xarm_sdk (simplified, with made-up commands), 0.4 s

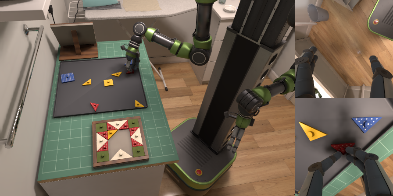R 279 -442 34, 0 0 -100, -96 -27 0, 10, tips 0 -15 145, 12 13 147, -12 13 147. L 212 239 21, 37 24 -90, -89 -20 -41, 126, tips 0 75 145, 12 -74 147, -12 -74 147. Base. Camera 895 369 870, -47 -50 -73, -76 64 5
right.set_servo_cartesian([278.6, -442.1, 34.3, -179.8, -0.2, -74.3])
right.set_gripper_position(69)
right.move_thumb(0.0, -14.5, 145.4)
right.move_index(11.5, 12.9, 146.5)
right.move_middle(-11.5, 12.8, 146.8)
left.set_servo_cartesian([212.0, 239.3, 20.9, -155.2, 8.0, -73.4])
left.set_gripper_position(850)
left.move_thumb(0.0, 75.2, 145.4)
left.move_index(11.5, -74.1, 146.5)
left.move_middle(-11.5, -74.1, 146.5)
base.move(0.0, 0.0, 0.0)

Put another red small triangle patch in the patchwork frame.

right.set_servo_cartesian([278.9, -442.7, 34.1, -179.8, -0.3, -74.3])
right.set_gripper_position(0)
right.move_thumb(0.0, -9.5, 145.4)
right.move_index(11.5, 7.9, 146.5)
right.move_middle(-11.5, 6.2, 146.8)
left.set_servo_cartesian([212.2, 239.3, 20.8, -155.3, 8.1, -73.5])
base.move(0.2, 0.0, 0.0)
